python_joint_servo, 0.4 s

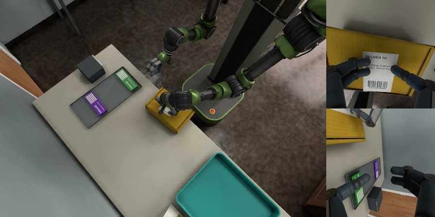R joints -4 -7 136 1 -97 -1, 554 -186 968, 94 9 -32, 31 3 95, 40, tips 0 -29 130, 12 28 130, -12 28 130. L joints -18 25 93 33 -93 129, 592 -3 880, 3 0 -100, 21 -98 1, 39, tips 0 29 130, 12 -28 130, -12 -28 130. Torso joints 558. Base. Camera 865 247 1943, -23 -23 -94, -74 67 2
right.servo_j([-0.062, -0.121, 2.365, 0.018, -1.690, -0.026])
right.gripper.move(0.040)
right.move_thumb(0.000, -0.029, 0.130)
right.move_index(0.012, 0.028, 0.130)
right.move_middle(-0.012, 0.028, 0.130)
left.servo_j([-0.306, 0.434, 1.631, 0.584, -1.627, 2.248])
left.gripper.move(0.039)
left.move_thumb(0.000, 0.029, 0.130)
left.move_index(0.012, -0.028, 0.130)
left.move_middle(-0.012, -0.028, 0.130)
torso.move(0.558)
base.move(0.000, 0.000, 0.000)

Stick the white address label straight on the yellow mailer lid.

right.servo_j([-0.061, -0.120, 2.364, 0.018, -1.690, -0.026])
left.servo_j([-0.306, 0.424, 1.615, 0.584, -1.606, 2.235])
left.move_index(0.012, -0.028, 0.131)
